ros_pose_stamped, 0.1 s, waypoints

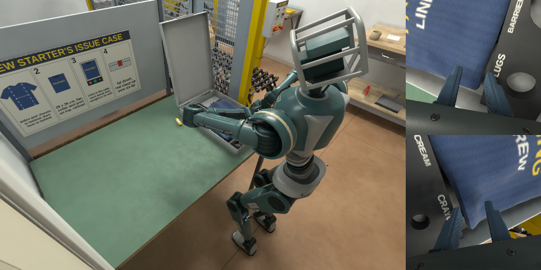R 350 -169 59, 40 -1 -92, 92 3 39, 33. L 338 41 60, 39 0 -92, -92 0 -39, 33. Base. Camera -188 756 907, 52 -49 -70, -67 -74 2
right_pose: {position: {x: 0.3502, y: -0.1694, z: 0.0592}, orientation: {x: 0.683, y: 0.702, z: 0.138, w: 0.147}}
right_gripper: {position: 0.0333}
left_pose: {position: {x: 0.3384, y: 0.0415, z: 0.0605}, orientation: {x: -0.693, y: 0.693, z: -0.140, w: 0.140}}
left_gripper: {position: 0.0329}
base: {forward: 0.0000, left: 0.0000, turn_left: 0.000}

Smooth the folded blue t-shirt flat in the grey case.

right_pose: {position: {x: 0.3457, y: -0.1690, z: 0.0792}, orientation: {x: 0.683, y: 0.700, z: 0.142, w: 0.149}}
left_pose: {position: {x: 0.3340, y: 0.0419, z: 0.0795}, orientation: {x: -0.693, y: 0.693, z: -0.143, w: 0.140}}
base: {forward: 0.0004, left: 0.0003, turn_left: 0.000}
